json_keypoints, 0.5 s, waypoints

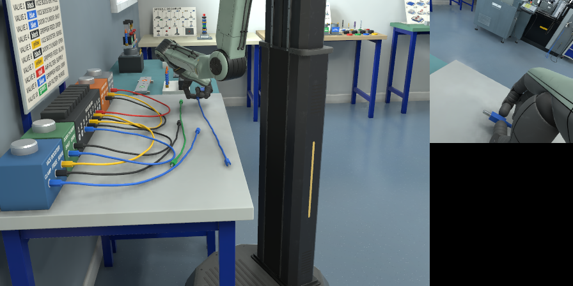R 30 -429 870, -9 -25 -97, -94 33 0, 1, tips 23 39 128, 25 68 130, 8 53 85, -13 49 76. Base. Camera 803 1235 1357, -42 -84 -35, -89 46 -1
{"arm": {"points": [41.0, -399.1, 985.5, 40.5, -432.2, 869.7, 20.2, -425.0, 869.7], "thumb": [22.9, 39.5, 127.7], "index": [25.0, 67.5, 129.9], "middle": [8.0, 52.6, 84.9], "ring": [-13.3, 48.5, 75.6]}, "base": [0.0, 0.0, 0.000]}

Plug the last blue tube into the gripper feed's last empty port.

{"arm": {"points": [41.1, -398.9, 1008.3, 40.0, -431.7, 892.4, 20.9, -424.9, 892.4], "thumb": [22.9, 42.3, 126.9], "index": [24.9, 64.9, 128.9], "middle": [8.0, 53.2, 78.6], "ring": [-13.3, 49.6, 70.6]}, "base": [0.2, 0.0, 0.000]}
